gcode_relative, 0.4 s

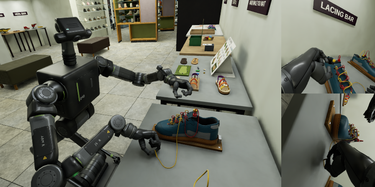R 531 -155 18, 63 -43 -65, 56 83 0, 0, tips 17 38 106, 19 54 108, 7 44 65, -10 42 58, -22 41 52. L 612 84 181, 22 -83 -51, -91 1 -41, 5, tips 18 -33 107, 18 -61 108, 6 -44 74, -10 -40 66, -22 -39 59. Base. Camera 668 -660 607, -31 82 -47, 94 32 -6

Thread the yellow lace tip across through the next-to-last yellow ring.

T1 G91 G1 X1.6 Y-2.8 Z-5.1 A6.7 B9.7 C0.6 S0.0
T1 M100 (thumb) -0.8 -5.2 1.2
T1 M100 (index) -0.4 5.3 2.1
T2 G91 G1 X0.0 Y0.0 Z0.0 A0.0 B0.0 C0.0 S4.9
